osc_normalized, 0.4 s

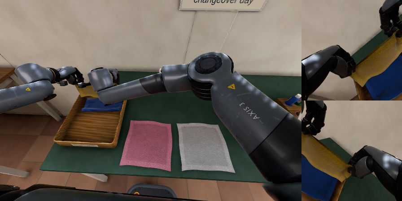R 594 248 184, 25 4 -97, 96 14 26, 3, tips 18 41 122, 25 61 125, 6 60 125, -13 54 121. L 588 428 190, 25 -2 -97, -97 7 -25, 1, tips 17 -42 122, 25 -60 125, 6 -59 125, -13 -53 121. Base. Head 4 50. Camera 127 6 624, 64 5 -77, 7 -100 0

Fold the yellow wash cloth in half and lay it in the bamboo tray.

[0.002, 0.070, -0.126, 0.004, -0.039, -0.003, 1.00, 0.000, 0.000, 0.000, 0.000, 0.000, 0.000, 0.000, 0.000, 0.000, 0.000, 0.000, 0.000, -0.001, 0.067, -0.134, -0.002, -0.039, 0.001, 1.00, 0.000, 0.000, 0.000, 0.000, 0.000, 0.000, 0.000, 0.000, 0.000, 0.000, 0.000, 0.000, 0.000, 0.000, 0.000, 0.000, 0.000]
